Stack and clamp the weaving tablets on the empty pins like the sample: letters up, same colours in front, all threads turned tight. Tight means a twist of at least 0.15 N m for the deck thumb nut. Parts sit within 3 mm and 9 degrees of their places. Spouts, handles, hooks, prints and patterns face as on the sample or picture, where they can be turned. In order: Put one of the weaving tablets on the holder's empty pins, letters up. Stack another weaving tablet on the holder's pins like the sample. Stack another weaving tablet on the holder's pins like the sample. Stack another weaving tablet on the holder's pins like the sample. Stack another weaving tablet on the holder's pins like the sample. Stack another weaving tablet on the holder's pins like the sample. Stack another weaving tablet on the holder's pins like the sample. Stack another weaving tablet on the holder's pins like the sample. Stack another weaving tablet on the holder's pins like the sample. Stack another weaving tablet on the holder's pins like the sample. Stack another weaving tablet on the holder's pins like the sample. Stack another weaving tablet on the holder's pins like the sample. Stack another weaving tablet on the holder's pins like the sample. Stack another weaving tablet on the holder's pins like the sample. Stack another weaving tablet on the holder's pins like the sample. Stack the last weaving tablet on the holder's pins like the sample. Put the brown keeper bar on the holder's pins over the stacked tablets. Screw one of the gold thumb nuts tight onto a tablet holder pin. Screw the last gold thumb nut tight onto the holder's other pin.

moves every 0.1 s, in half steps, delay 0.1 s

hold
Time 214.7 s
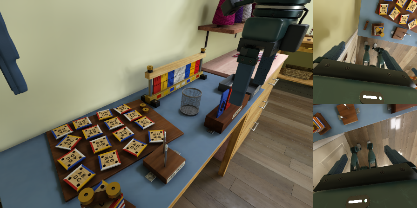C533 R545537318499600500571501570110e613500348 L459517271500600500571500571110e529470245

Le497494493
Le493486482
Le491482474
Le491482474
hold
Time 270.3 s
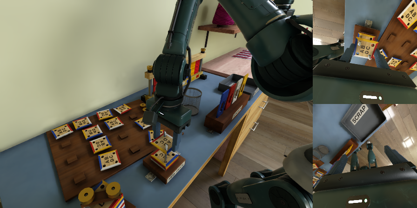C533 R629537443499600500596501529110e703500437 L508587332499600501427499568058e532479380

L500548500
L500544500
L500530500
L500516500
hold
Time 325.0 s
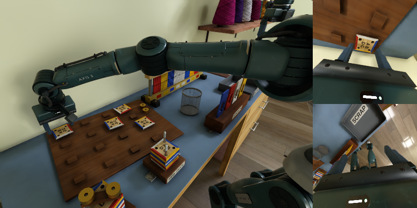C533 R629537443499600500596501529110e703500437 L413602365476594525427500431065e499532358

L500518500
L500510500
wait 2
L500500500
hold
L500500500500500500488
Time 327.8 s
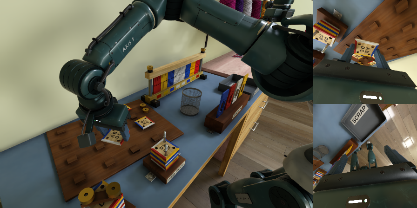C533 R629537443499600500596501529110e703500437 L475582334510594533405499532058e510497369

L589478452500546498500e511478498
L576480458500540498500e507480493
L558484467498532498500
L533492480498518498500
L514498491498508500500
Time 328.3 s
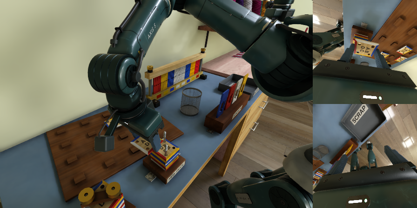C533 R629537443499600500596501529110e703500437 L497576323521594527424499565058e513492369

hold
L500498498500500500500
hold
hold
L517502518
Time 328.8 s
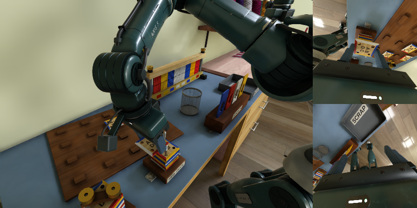C533 R629537443499600500596501529110e703500437 L499575321522594526426499567058e513492369

L533506537
L540508545500502502500
L536510542
L525512527
L512512513
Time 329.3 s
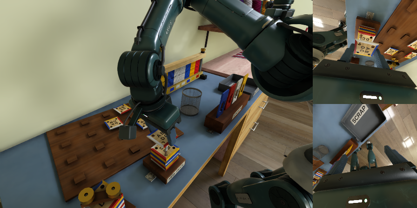C533 R629537443499600500596501529110e703500437 L506577330522594526427498568058e519490377

L504512503
L500512500
L500516500
L500522500
L500526500
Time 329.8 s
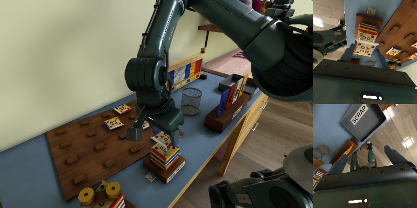C533 R629537443499600500596501529110e703500437 L508581332522594526427499568058e519491378

L500530500
L500528500
L500524500
L500518500
L498512500
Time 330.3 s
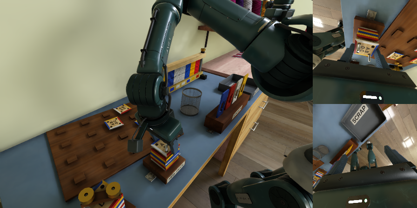C533 R629537443499600500596501529110e703500437 L508588332522594526427499568058e516494376

hold
hold
L500500500500500500510
L502500500500500500507
hold
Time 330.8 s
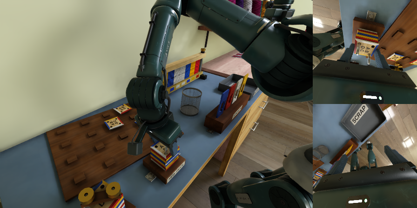C533 R629537443499600500596501529110e703500437 L508590332522594526427499568063e515495376

L500500500
L500496500
L500472500e512482502
L498444502
L495424507
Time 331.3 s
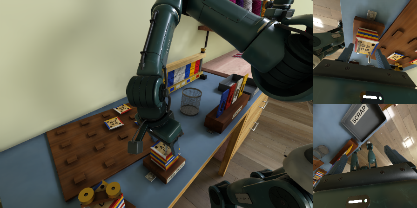C533 R629537443499600500596501529110e703500437 L508587332522594526427499568065e516493376

L491422516498500502500
L473454546495500503500
L453490572493500507500
L446514585492500509500
L446524585493500507500
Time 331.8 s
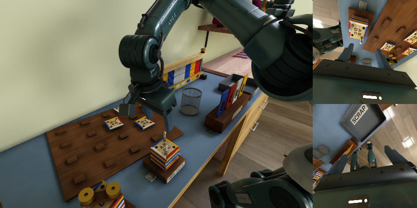C533 R629537443499600500596501529110e703500437 L502573341519596522427499568065e528489386

L447530583493502507500e529526536
L449534582492502509500e526528532
L449536582492500509500e522534531
L447536581492500509500e517540528
L447534581492500509500e515540525
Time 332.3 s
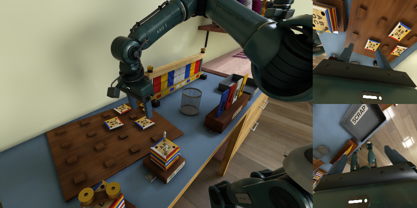C533 R629537443499600500596501529110e703500437 L488581364513598514427500569065e536498396

L449534582492500509500e508542520
L449534582494500509500e505544517
L447534581494500509500e498544512
L447534581492500509500
L450534576492500509500
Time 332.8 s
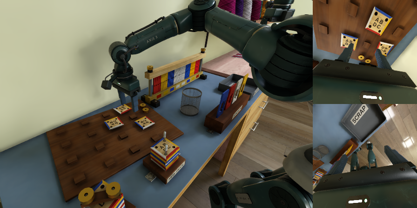C533 R629537443499600500596501529110e703500437 L473591387506600507427500569065e538510402

L456528565495500507500
L466520550497500505500
L480512529497500505500
L492504511
hold
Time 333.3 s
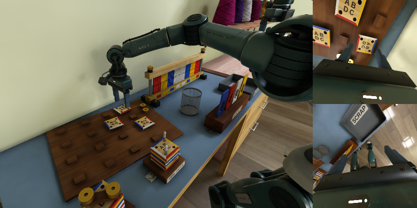C533 R629537443499600500596501529110e703500437 L464598403501600501427500569065e535521402

hold
L498500498
hold
hold
hold
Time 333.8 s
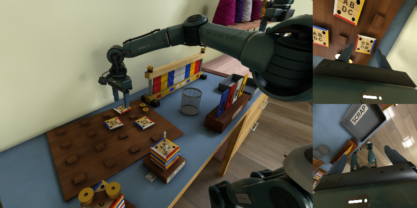C533 R629537443499600500596501529110e703500437 L463598403500600501427499569065e535521402

L500514500
L500528500500502500500
L500532500e493510496
L500526500e491506496
L500516500e498510500
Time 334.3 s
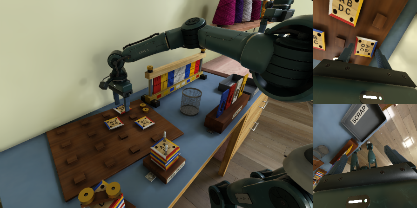C533 R629537443499600500596501529110e703500437 L463603403500600501428499569065e534523402

L500510500e500508500
hold
L500500500
hold
hold
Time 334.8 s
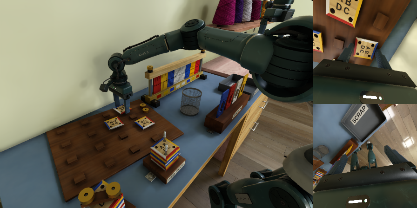C533 R629537443499600500596501529110e703500437 L463605403500600501428499569065e534525401

L500500502500500500488
hold
hold
hold
L500496498
L503476495
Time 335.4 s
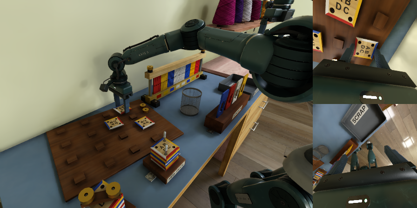C533 R629537443499600500596501529110e703500437 L463605403500600501428499569058e534525401

L507452487500500500490
L520448459
L533456429e523452507
L540462410e518448502
L541464406
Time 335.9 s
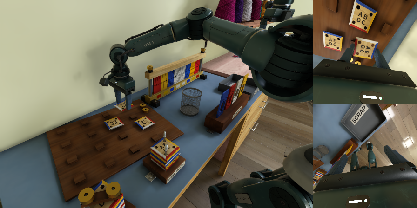C533 R629537443499600500596501529110e703500437 L468594392499600501428499569058e538516403

L543464405498498498500
L543464407
L543464407e500460488
L543464407500498500500
L543464405
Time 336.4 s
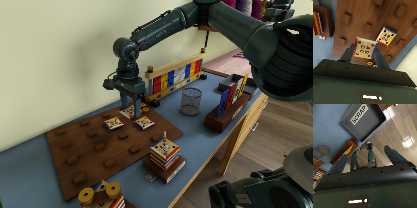C533 R629537443499600500596501529110e703500437 L480584366500600501427499569058e541504401

L544466403
L544468403e479466473
L544474403e472468468
L544486403e464474464
L542496404498498500500e455482460
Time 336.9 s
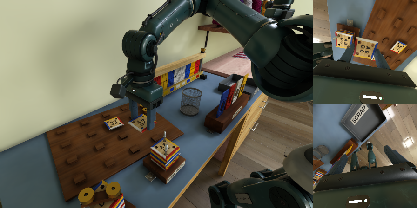C533 R629537443499600500596501529110e703500437 L492576339499600502427498568058e536495395

L536504422e457490461
L528510440
L515508466
L505504487
hold
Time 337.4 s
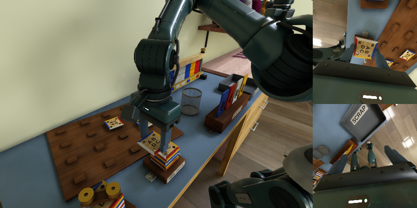C533 R629537443499600500596501529110e703500437 L500577323499600501426499567058e526492386

L500500500
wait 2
L513500515
L528502532
L535506538500502500500
L536508536
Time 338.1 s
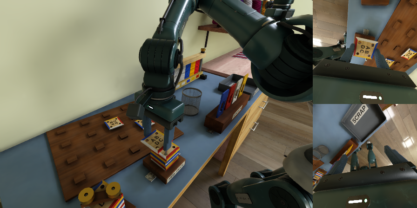C533 R629537443499600500596501529110e703500437 L502577326499600501426499567058e530492389

L522506525
L510506512500500500500
L503510505
L500512500
L500516498
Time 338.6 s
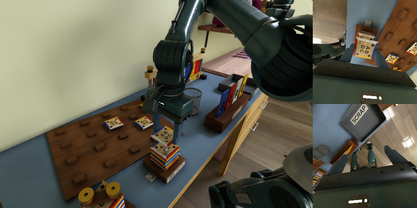C533 R629537443499600500596501529110e703500437 L508579332499600501427499568058e536492393

L500522500
L500526500
L500528500
L500528500
L500524500
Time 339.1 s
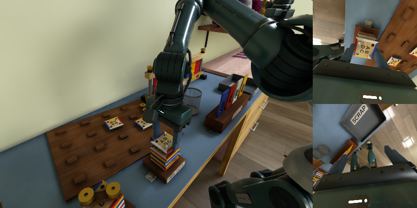C533 R629537443499600500596501529110e703500437 L508586331499600501427499568058e532495392

L500516500
L500510500
hold
hold
L500500500500500500510
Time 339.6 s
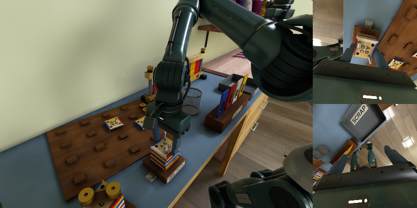C533 R629537443499600500596501529110e703500437 L508590331499600501427499568058e530497392

L500500500500500500507
hold
hold
L500496500
L500472500
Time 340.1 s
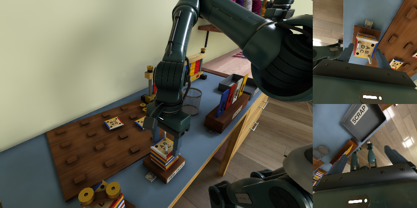C533 R629537443499600500596501529110e703500437 L508590331499600501427499568065e530497392

L499448504
L492436521500502500500
L483440544
L474464568500504500500e566492529
L467490585500506500500e557508530
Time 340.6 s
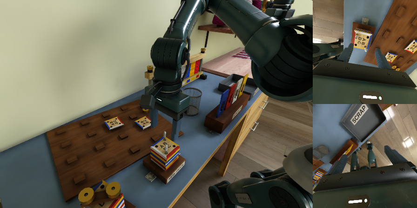C533 R629537443499600500596501529110e703500437 L506577336499600501427499569065e540492396

L464514591500506498500e541522529
L464530587500504500500e528530524
L467548581502504500500
L471558576502506500500
L471564574
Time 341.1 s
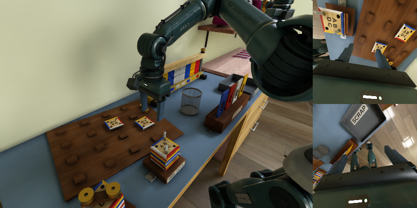C533 R629537443499600500596501529110e703500437 L497582360500600501431499572065e551498403

L474562570500504500500
L478554561502504500500
L483540546502504500500
L489522526
L496508509
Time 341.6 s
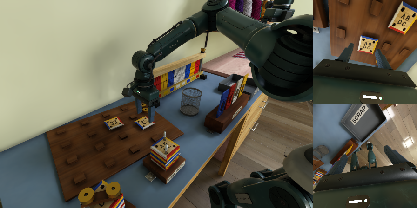C533 R629537443499600500596501529110e703500437 L490597377500600501434500575065e551510407

L500502502
L500500500
hold
hold
L500514500e494502499
L500530500500502500500e492510500
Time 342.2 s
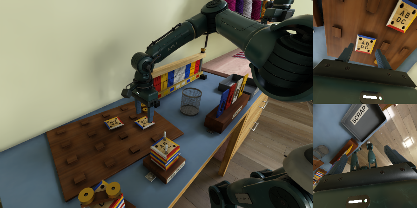C533 R629537443499600500596501529110e703500437 L490598378500600501434499575065e551511407

L500532500e492516500
L500526500e494516501
L500518500e496512501
L498510500e500504502
hold
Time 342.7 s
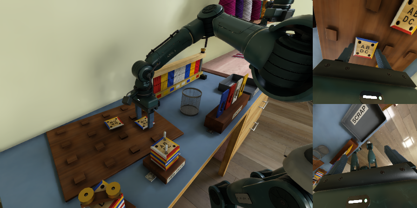C533 R629537443499600500596501529110e703500437 L490605379500600501435499576065e549514407

hold
hold
L500500500500500500488
hold
hold
hold
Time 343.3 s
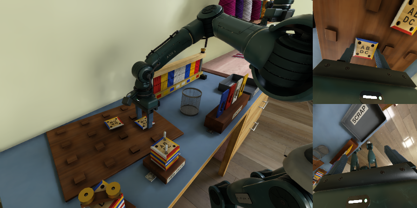C533 R629537443499600500596501529110e703500437 L490605379500600501435499576058e549514407

L500486498
L501462496
L504444480500498500490
L509436453
L511436433500496500500e491454484
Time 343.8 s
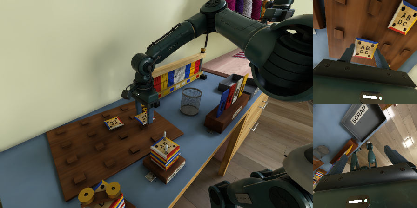C533 R629537443499600500596501529110e703500437 L490596375500600501434499575058e550510407

L514436421500494500500e484452478
L514436417e482456478
L514438419498496500500e482460478
L515448413498494500500
L517466405500494498500
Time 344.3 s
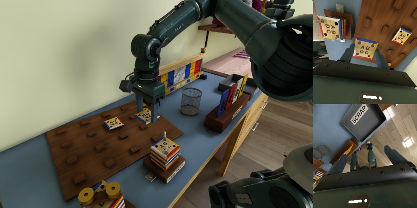C533 R629537443499600500596501529110e703500437 L494579353499600501431499572058e546497401

L518482402500494498500
L518492398498492500500
L516502409e442488454
L513510427498496500500
L507510453
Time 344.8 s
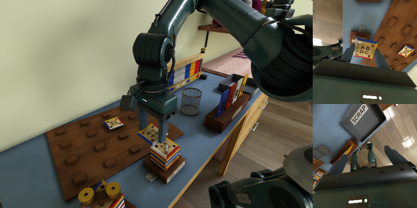C533 R629537443499600500596501529110e703500437 L499576327500600501427499568058e531492390

L502506478500498500500
L501502494
hold
hold
hold
L513500515
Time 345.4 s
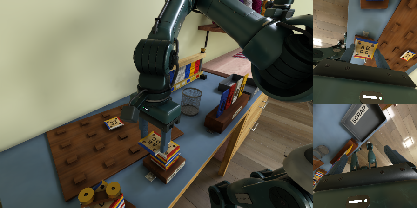C533 R629537443499600500596501529110e703500437 L499577323500600501426499567058e526492385

L529502530
L535504538
L534508535500502500500
L522508525
L510508512
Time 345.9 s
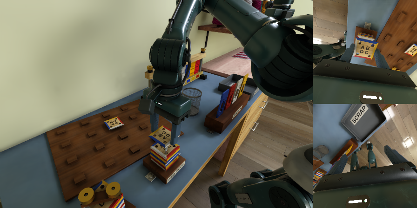C533 R629537443499600500596501529110e703500437 L507578330499600501427499568058e534492392

L503510505500500498500
L502512500
L500516500
L500522500
L500526500
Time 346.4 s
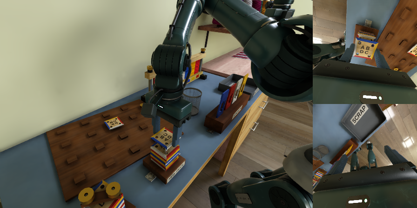C533 R629537443499600500596501529110e703500437 L508582332500600501427499568058e534493393

L500528500
L500528500
L500522500
L500512500
hold
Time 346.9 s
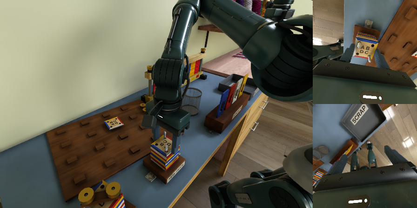C533 R629537443499600500596501529110e703500437 L508589332500600501427499568058e531496392

hold
L500500500500500500510
L500500500500500500507
hold
hold
